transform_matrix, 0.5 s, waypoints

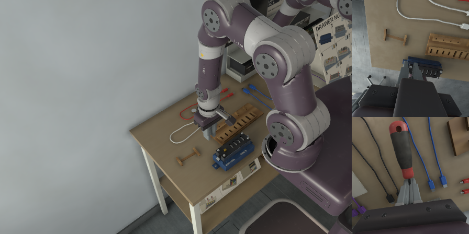R 474 -259 54, -9 4 -99, 21 98 2, 5. L 357 199 131, 1 0 -100, 0 -100 0, 13. Base. Camera -156 618 940, 60 -34 -73, -59 -80 -11
right matrix: -0.973 0.211 -0.094 0.474 0.208 0.977 0.037 -0.259 0.100 0.017 -0.995 0.054; gripper: 0.005
left matrix: 1.000 0.000 0.007 0.357 0.000 -1.000 0.000 0.199 0.007 0.000 -1.000 0.131; gripper: 0.013
base: 0.000 0.000 0.000

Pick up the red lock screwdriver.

right matrix: -0.842 0.503 -0.195 0.453 0.466 0.860 0.206 -0.219 0.272 0.082 -0.959 0.124; gripper: 0.000
left matrix: 1.000 0.000 0.010 0.357 0.000 -1.000 -0.001 0.199 0.010 0.001 -1.000 0.137
base: 0.001 0.000 0.000
